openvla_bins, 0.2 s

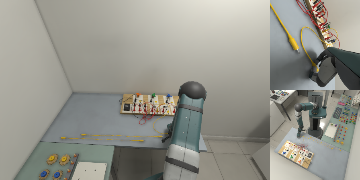R 291 338 968, 36 70 62, -9 -63 77, 0, tips 18 35 105, 19 57 106, 6 43 70. Base. Camera 873, 0 -77 -63

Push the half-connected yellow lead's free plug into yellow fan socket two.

128 128 128 128 128 128 0 128 128 128 128 128 128 128 128 127 128 128 128
